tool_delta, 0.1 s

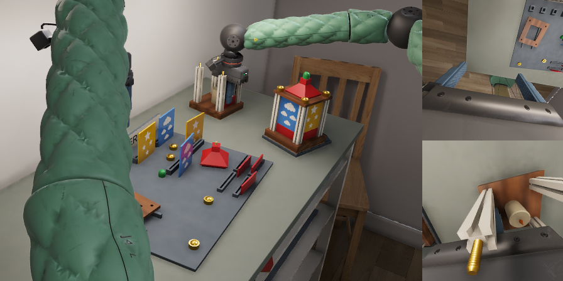R 108 659 1477, 0 100 0, -79 0 61, 2. L -144 369 664, 0 100 0, 52 0 85, 110. Base. Camera 709, 4 48 87, 100 -8 0

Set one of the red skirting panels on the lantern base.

R500500502500500500513 L500500500 B500500500
